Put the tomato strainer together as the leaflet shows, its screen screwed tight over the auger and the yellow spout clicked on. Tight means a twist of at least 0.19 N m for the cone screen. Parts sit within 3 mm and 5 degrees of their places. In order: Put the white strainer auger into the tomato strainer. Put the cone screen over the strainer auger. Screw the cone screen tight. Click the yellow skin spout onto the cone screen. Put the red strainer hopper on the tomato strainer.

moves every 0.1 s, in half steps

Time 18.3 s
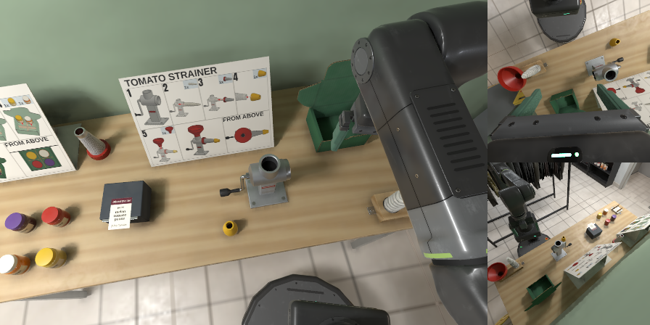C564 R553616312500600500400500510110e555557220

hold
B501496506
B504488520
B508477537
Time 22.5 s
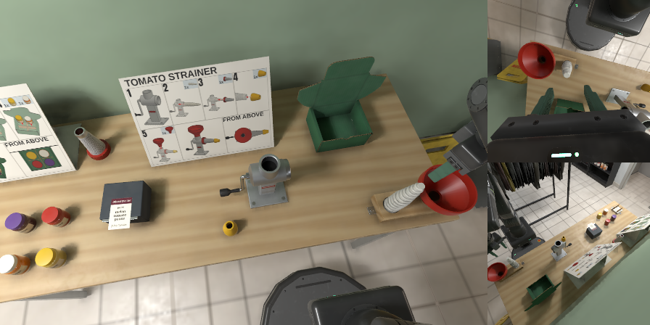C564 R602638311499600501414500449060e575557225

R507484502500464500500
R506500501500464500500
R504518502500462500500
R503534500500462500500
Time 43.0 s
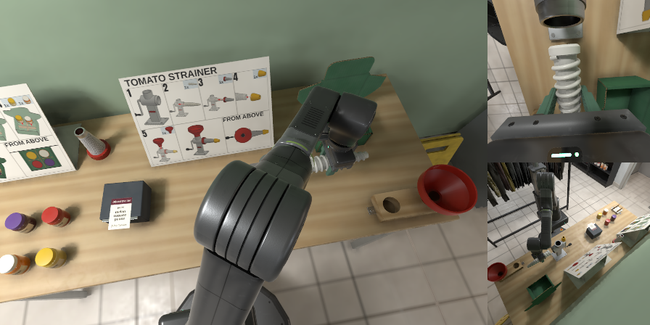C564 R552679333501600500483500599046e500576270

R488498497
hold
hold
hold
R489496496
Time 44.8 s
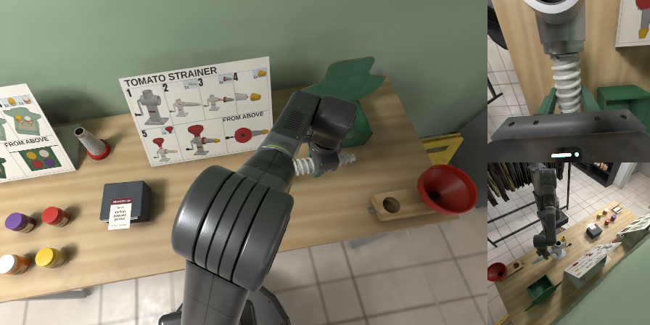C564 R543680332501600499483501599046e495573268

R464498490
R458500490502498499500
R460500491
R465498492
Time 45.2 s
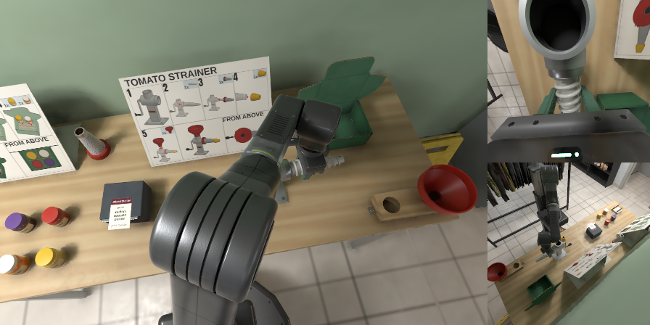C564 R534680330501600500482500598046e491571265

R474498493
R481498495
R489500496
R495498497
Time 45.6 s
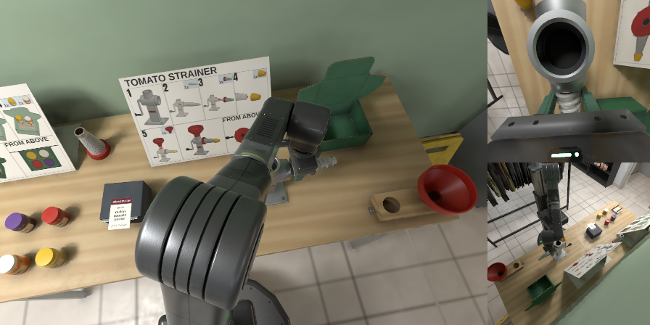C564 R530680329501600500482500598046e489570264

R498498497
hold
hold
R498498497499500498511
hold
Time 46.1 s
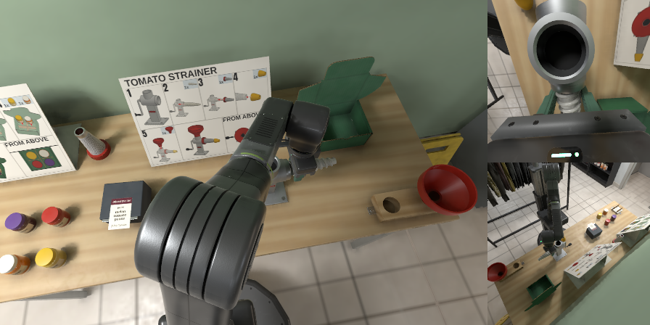C564 R530680329501600499483501598046e488570264

hold
hold
hold
hold
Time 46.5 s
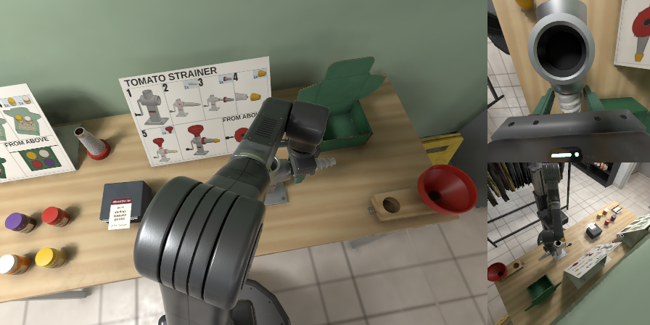C564 R530680329502600499482501598057e488570264

R507498499
R520498502
R529500505
R534500504
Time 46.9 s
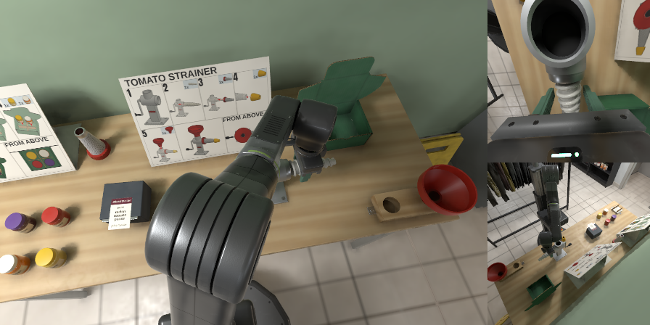C564 R535680330502600499482501598057e490571265

R531498503
R518498501
R509498498
hold
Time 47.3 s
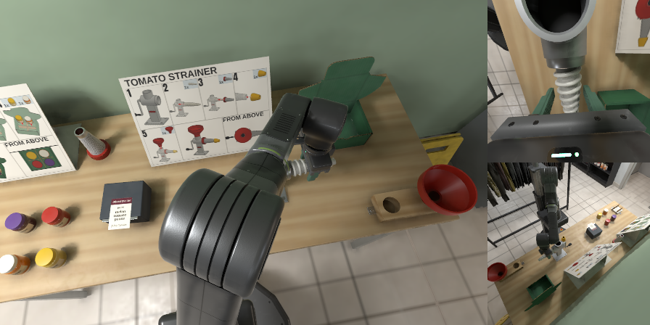C564 R539680331502600499482501598057e493572267

R499498498
R497498500500500500460
R499498498500500500460
R499500498502500499460
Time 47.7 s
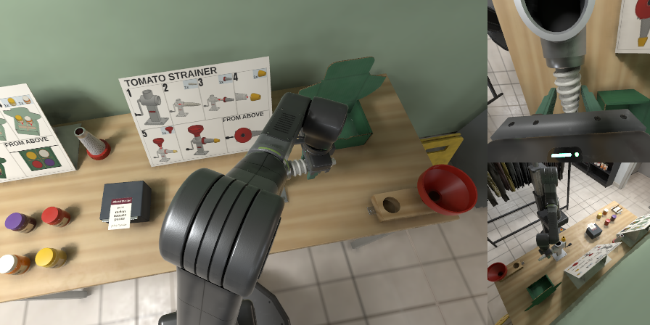C564 R539680331502600499482501598043e493572267

R498500497502500499460
R498500497500500500490
R498500497500500500490
R496500498500500500490
R486500496
R477500493
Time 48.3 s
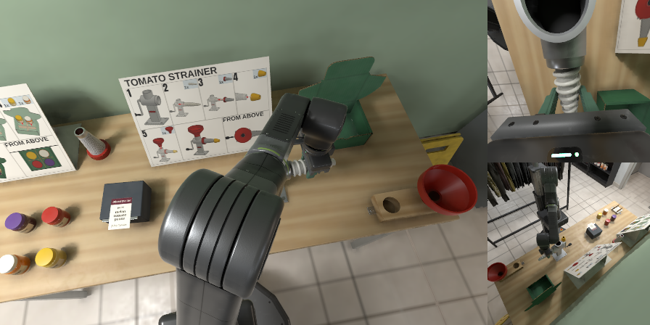C564 R538680331502600499482501598042e492572266

R468500492
R465500492
R468500492
R477502493
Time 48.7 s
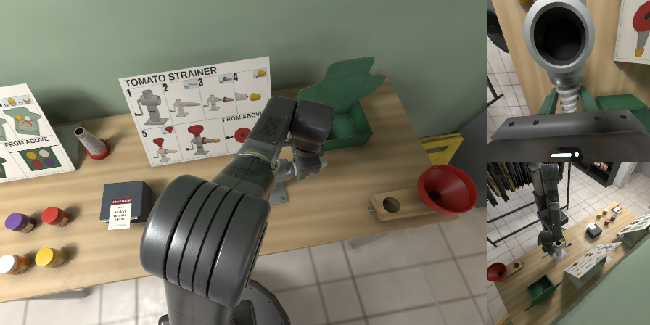C564 R532679330502600500482501598042e489570264

R485502494
R489502496
hold
hold
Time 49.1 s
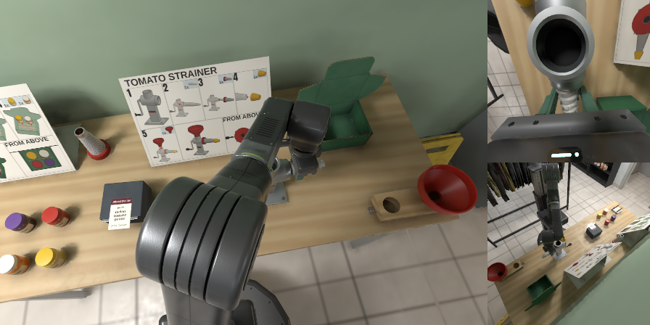C564 R531679329502600500482501598042e488570264

R492502496500500503523
hold
hold
R492502496500500500500
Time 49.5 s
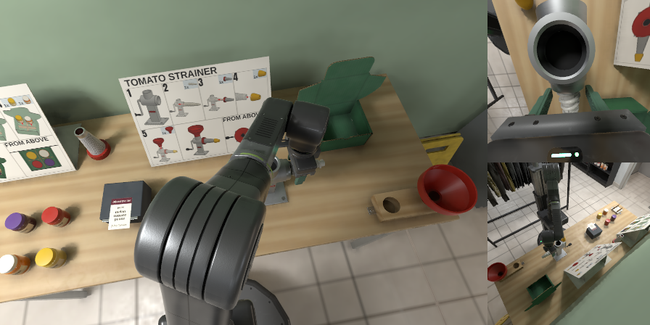C564 R530680329501600499482501598065e488570264

hold
hold
hold
hold
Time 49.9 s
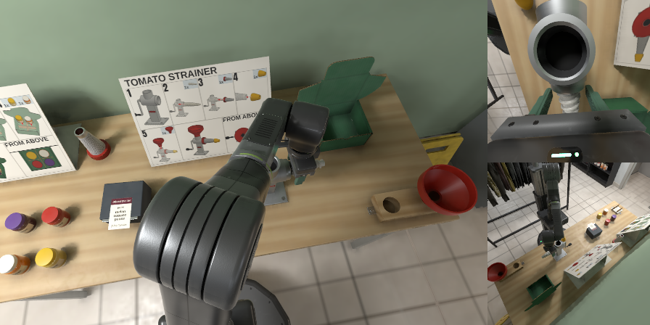C564 R530680329502600499482501598065e488570264

R499480498
R497460500
R494442499
R489432499
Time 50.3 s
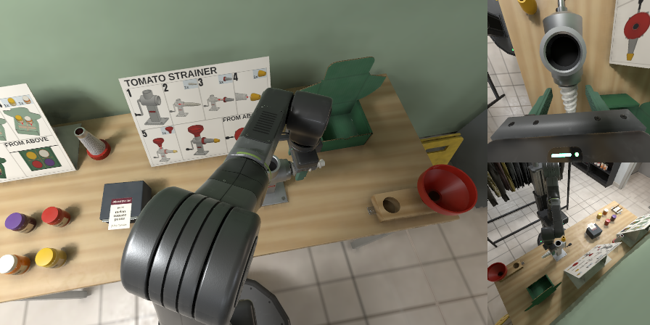C564 R529670330502600500483501598065e487568260

R477424503500498500500
R459422507501496502500
R440428512501496502500
R426436516500496500500
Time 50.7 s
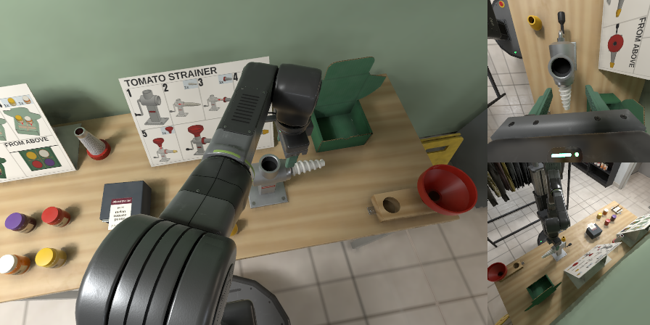C564 R519654332501600500480500598065e482564253

R413448519500496500500
R405458522501496502503
R401468523501496502500
R398474523501496502500
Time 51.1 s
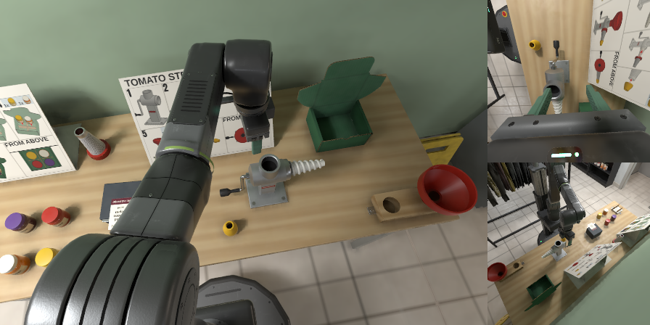C564 R498646337501600501477499597068e475563250

R398480523501496502500
R397488521500496503500
R397494521500496503500
R396498524500496500500
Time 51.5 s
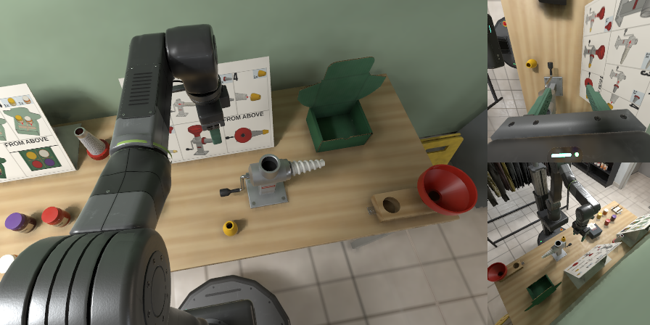C564 R475643342501600501474499597068e469563251

R396502524500496500500
R395508522
R397510521501498502500
R399514521501496502503
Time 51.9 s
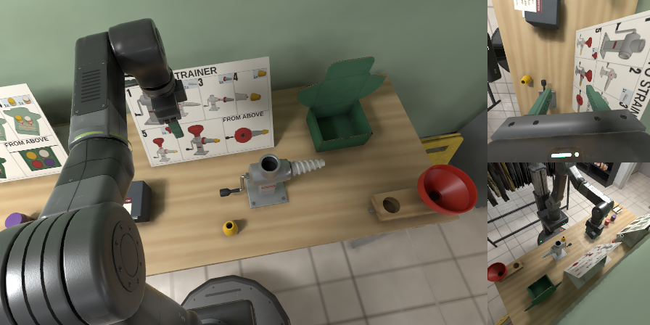C564 R452645348501600501472500596068e461566257

R399516521500496503500
R399520521500496503500
R399524521
R399526521500496500500
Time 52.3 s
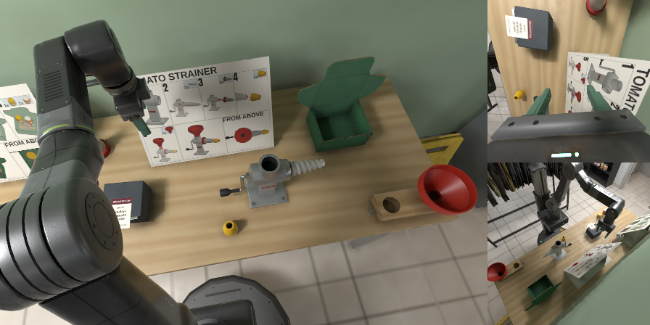C564 R429650353500600500470500595071e451570264

R401528520
R401530520501498502500
R404534520501498502500
R404536520
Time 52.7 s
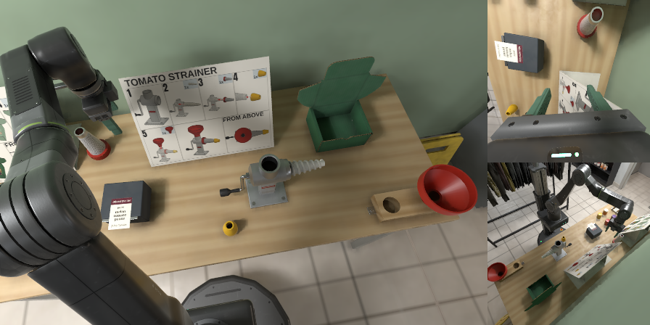C564 R407658358501600500468500595071e440578272

R405538519501498502500
R408540520
R408544520
R411546520498498501500
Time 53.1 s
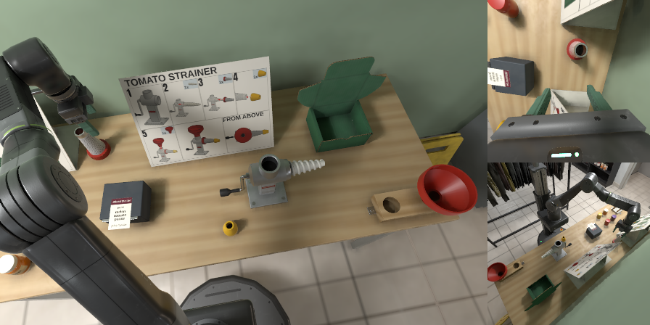C564 R386667363500600500467500594071e427590279

R417544518
R427542515501500502500
R446534510
R465524507
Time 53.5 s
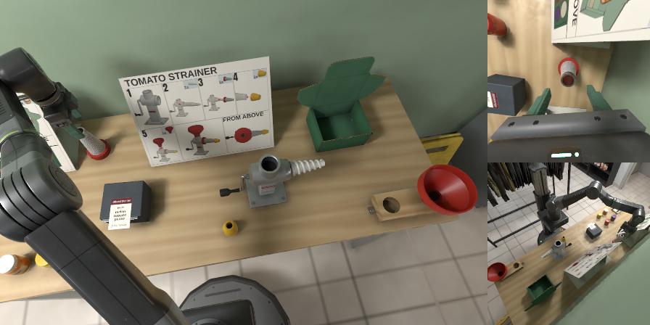C564 R371676366500600500466500594071e416603285

R483514504
R493506501
hold
R502498499
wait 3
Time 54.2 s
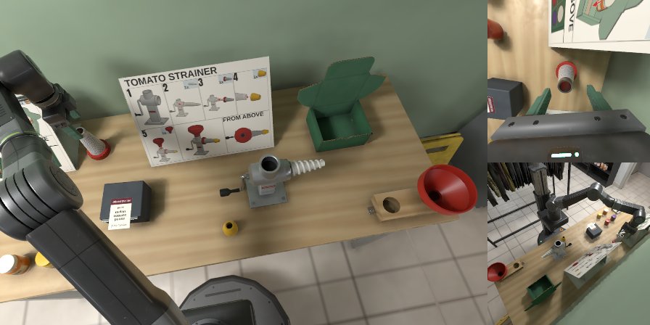C564 R369678367500600500466500594071e414606286

hold
R506496498
hold
hold
hold
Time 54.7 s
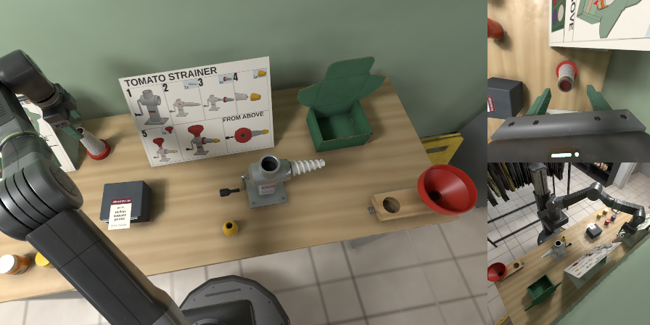C564 R369678366500600500466500594071e414606286

R501508494
R500518490
R498526491
R499532493
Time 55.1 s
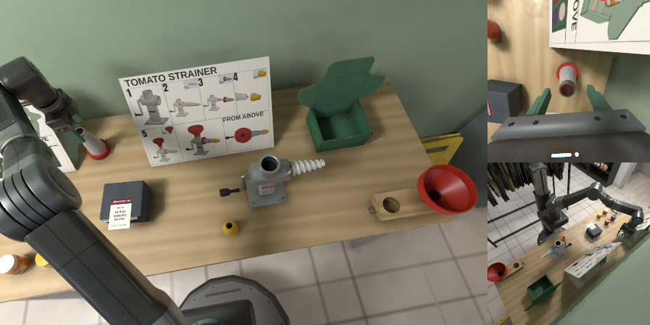C564 R369682365500600500466500594071e414606286

R501540494
R502542496
R500536497
R502526499
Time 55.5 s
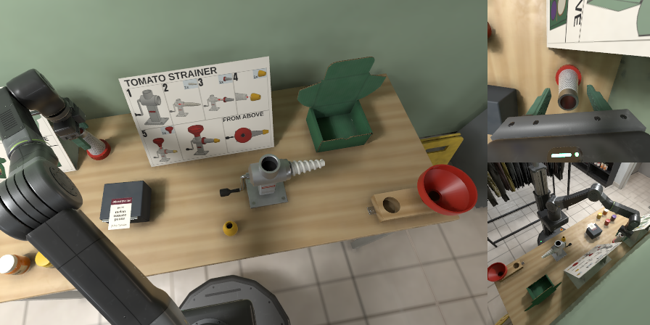C564 R368691365500600500466500594071e413608286

R503516498
R503506498
R502500499
hold
hold
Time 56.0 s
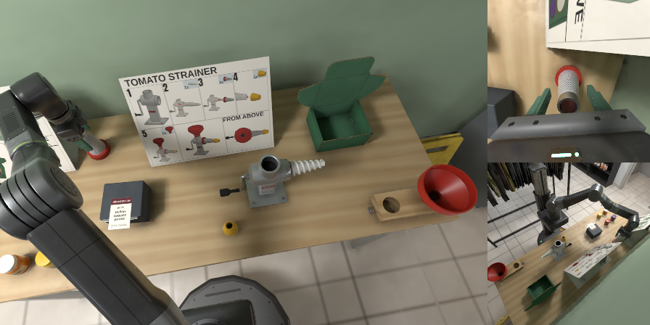C564 R369693365500600500466500594071e413608287

hold
R502496499500500500460
R502496499500500500460
R502498499500500500460
hold
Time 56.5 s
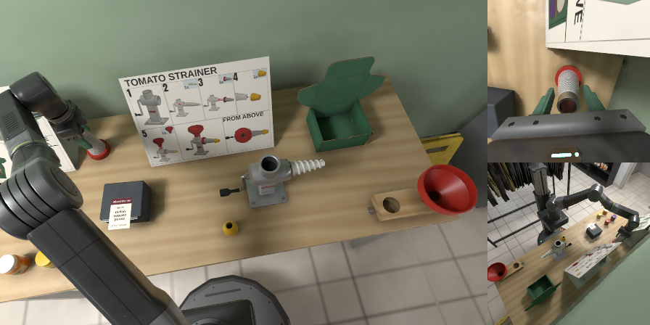C564 R368693365500600500466500594046e412609287

R503498498500500500460
R503498498500500500460
hold
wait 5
R502478499501498502500
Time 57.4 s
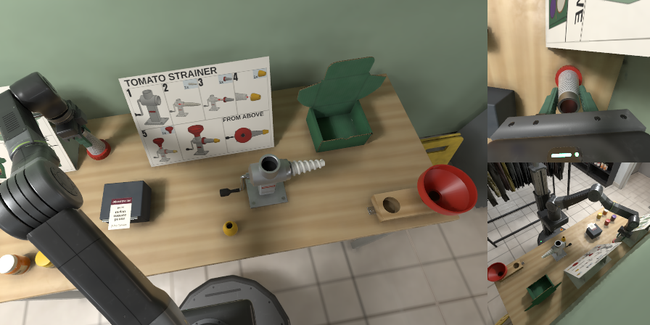C564 R369693365500600500466500594040e413608287

R504454499504496502500
R509432498510492503500
R512424498515486506500
R517420499519480511500
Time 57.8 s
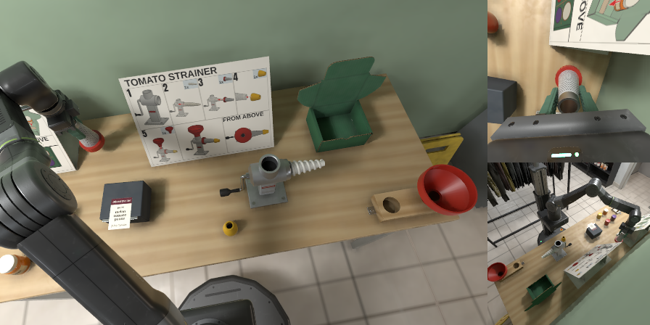C564 R370678365496600509458490590040e416600282

R524424498522478511500
R529430495523478513500
R535436490524476514500
R543444486522476515500
